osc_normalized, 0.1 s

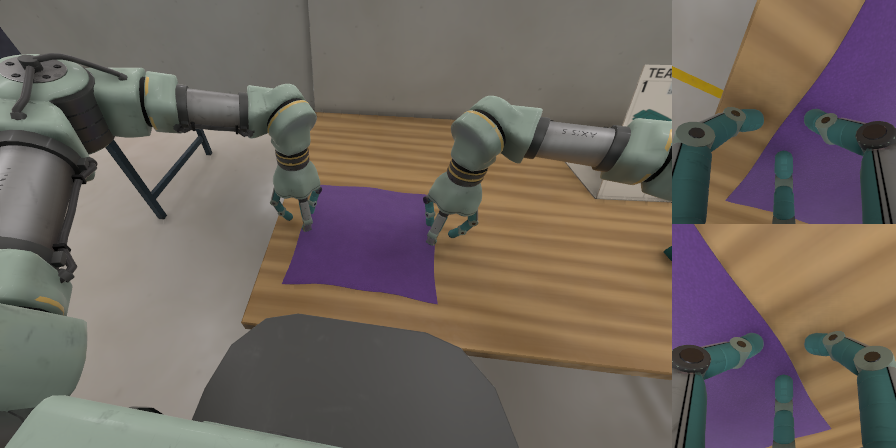R 503 -154 830, 0 0 -100, -86 -51 0, 42, tips 0 -29 147, 25 15 146, -25 14 147. L 500 151 830, 0 0 -100, 87 -49 0, 42, tips 0 29 147, 25 -14 147, -25 -15 147. Base. Head 9 49. Camera 104 12 1277, 65 10 -75, 15 -99 0

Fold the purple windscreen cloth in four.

[0.000, -0.004, -0.019, 0.000, 0.000, 0.000, 0.41, 0.000, 0.000, 0.000, 0.000, 0.000, 0.000, 0.000, 0.000, 0.000, -0.007, 0.002, -0.015, 0.000, 0.000, 0.000, 0.41, 0.000, 0.000, 0.000, 0.000, 0.000, 0.000, 0.000, 0.000, 0.000, 0.000, 0.000, 0.000, 0.000, 0.000]
